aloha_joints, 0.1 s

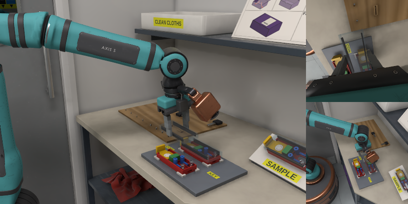R joints 27 -6 112 3 68 65, 557 -234 80, 11 1 -99, 99 -4 11, 58. Camera -48 -973 482, 54 78 -31, 82 -57 -2
[0.463, -0.099, 1.958, 0.058, 1.185, 1.128, 0.53]

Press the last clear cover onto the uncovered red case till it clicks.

[0.576, -0.101, 1.962, 0.019, 1.244, 1.019, 0.42]
